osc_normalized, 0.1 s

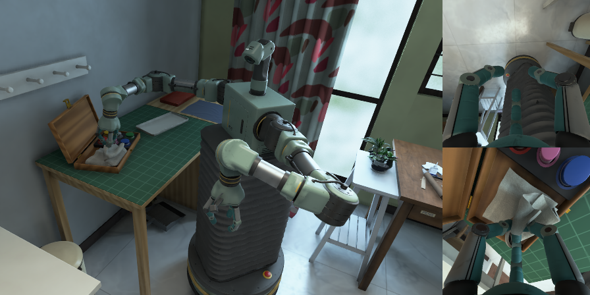R 588 -320 91, 15 -8 -98, -88 44 -17, 6, tips 0 -12 144, 7 7 144, -10 6 145. L 325 381 175, 0 0 -100, 93 -37 0, 48, tips 0 32 146, 28 -16 147, -28 -16 147. Base. Camera 656 945 817, -40 -76 -51, -91 42 8

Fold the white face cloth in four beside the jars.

[0.026, -0.016, -0.063, 0.000, 0.000, 0.000, 1.00, 0.000, 0.000, 0.000, 0.000, 0.000, 0.000, 0.000, 0.000, 0.000, 0.000, 0.000, 0.000, 0.000, 0.000, 0.000, 0.32, 0.000, 0.000, 0.000, 0.000, 0.000, 0.000, 0.000, 0.000, 0.000, 0.000, 0.000, 0.000]
